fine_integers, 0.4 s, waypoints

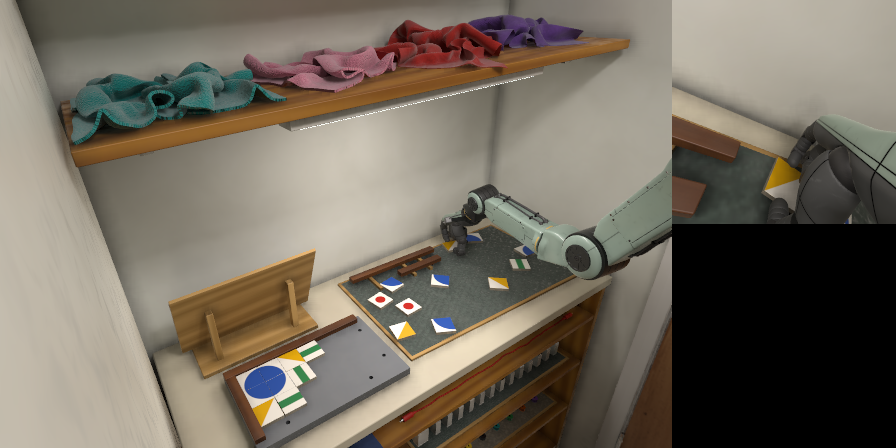R 753 -56 6, 0 0 -100, 96 -27 0, 27, tips 22 24 129, 22 88 130, 8 53 82, -14 48 73. Camera -152 783 769, 79 -38 -48, -46 -89 -6
75261,-5639,558,25024,18966,69,2689,2167,2430,12888,2214,8777,12968,780,5281,8215,-1360,4826,7310

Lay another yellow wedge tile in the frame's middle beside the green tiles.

74372,-5188,4558,25019,18981,41,1260,2242,3118,12745,2302,7999,12869,781,5284,7696,-1362,4953,6915
